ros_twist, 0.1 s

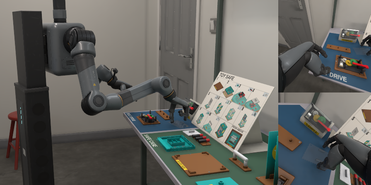R 508 -387 29, 2 0 -100, 97 -25 2, 39, tips 17 8 124, 27 84 125, 6 44 75, -13 40 67. L 394 -109 88, 9 -57 -82, -96 -26 7, 21, tips 17 -20 124, 26 -72 125, 6 -44 74, -13 -40 66. Base. Camera -514 -1567 508, 54 82 -21, 84 -55 0

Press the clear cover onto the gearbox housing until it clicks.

right_twist: {linear: {x: 0.002, y: 0.001, z: -0.038}, angular: {x: 0.00, y: 0.00, z: 0.00}}
right_gripper: {position: 0.039}
right_thumb: {thumb_x: 0.000, thumb_y: 0.000, thumb_z: 0.000}
right_index: {index_x: 0.000, index_y: 0.000, index_z: 0.000}
right_middle: {middle_x: 0.000, middle_y: 0.000, middle_z: 0.000}
right_ring: {ring_x: 0.000, ring_y: 0.000, ring_z: 0.000}
left_twist: {linear: {x: 0.000, y: 0.000, z: 0.000}, angular: {x: 0.00, y: 0.00, z: 0.00}}
left_gripper: {position: 0.021}
left_thumb: {thumb_x: 0.000, thumb_y: 0.000, thumb_z: 0.000}
left_index: {index_x: 0.000, index_y: 0.000, index_z: 0.000}
left_middle: {middle_x: 0.000, middle_y: 0.000, middle_z: 0.000}
left_ring: {ring_x: 0.000, ring_y: 0.000, ring_z: 0.000}
cmd_vel: {linear: {x: 0.000, y: 0.000}, angular: {z: 0.00}}
